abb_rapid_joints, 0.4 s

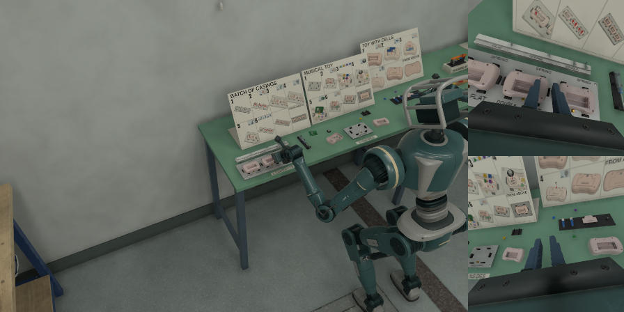R joints 68 95 -63 129 -117 44 40, 472 -357 973, 82 13 -56, 15 -99 -1, 16. L joints 11 31 24 112 -143 86 -5, 497 453 859, 73 3 -68, 5 -100 1, 23. Torso joints 287. Base. Camera -792 1158 2242, 68 -25 -68, -40 -92 -6
T_ROB_R: MoveAbsJ [68.2,94.6,-63.3,129.2,-116.9,44.3,39.7], vmax, fine, tool0;
T_ROB_R: g_MoveTo 16.0;
T_ROB_L: MoveAbsJ [11.3,31.1,24.2,112.3,-143.1,86.0,-4.8], vmax, fine, tool0;
T_ROB_L: g_MoveTo 23.1;
Set_torso [287.0];
Set_base [0.0,0.0,0.0];

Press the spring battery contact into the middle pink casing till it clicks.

T_ROB_R: MoveAbsJ [68.3,94.3,-63.1,129.1,-116.7,44.7,39.6], vmax, fine, tool0;
T_ROB_L: MoveAbsJ [11.8,31.7,23.1,111.5,-142.9,87.3,-4.5], vmax, fine, tool0;
T_ROB_L: g_MoveTo 22.0;
Set_torso [286.0];
Set_base [0.0,-0.2,0.0];
